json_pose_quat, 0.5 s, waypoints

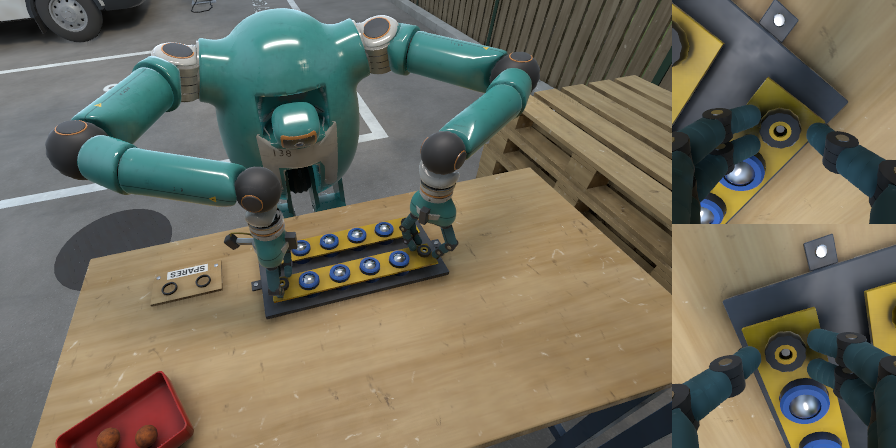R 463 -105 910, 0 -1 -100, -97 24 0, 32, tips 0 -25 145, 12 24 146, -12 24 146. L 462 207 911, 1 0 -100, 81 59 0, 32, tips 0 25 145, 12 -24 147, -12 -24 147. Base. Camera 924 -73 1493, -70 14 -70, 24 97 -5
{"right": {"position": [0.463, -0.105, 0.910], "rotation": [0.002, 0.617, -0.787, 0.003], "gripper": 0.032, "thumb": [0.000, -0.025, 0.145], "index": [0.012, 0.024, 0.146], "middle": [-0.012, 0.024, 0.146]}, "left": {"position": [0.462, 0.207, 0.911], "rotation": [0.003, 0.452, 0.892, 0.001], "gripper": 0.032, "thumb": [0.000, 0.025, 0.145], "index": [0.012, -0.024, 0.147], "middle": [-0.012, -0.024, 0.147]}, "base": [0.000, 0.000, 0.000]}

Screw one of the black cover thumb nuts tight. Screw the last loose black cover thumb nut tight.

{"right": {"position": [0.464, -0.103, 0.904], "rotation": [0.002, 0.856, -0.517, 0.003], "gripper": 0.011, "thumb": [0.000, -0.008, 0.141], "index": [0.012, 0.011, 0.144], "middle": [-0.012, 0.012, 0.143]}, "left": {"position": [0.460, 0.207, 0.905], "rotation": [0.002, 0.109, 0.994, 0.001], "gripper": 0.007, "thumb": [0.000, 0.009, 0.140], "index": [0.012, -0.011, 0.143], "middle": [-0.012, -0.011, 0.143]}, "base": [-0.001, 0.000, 0.000]}
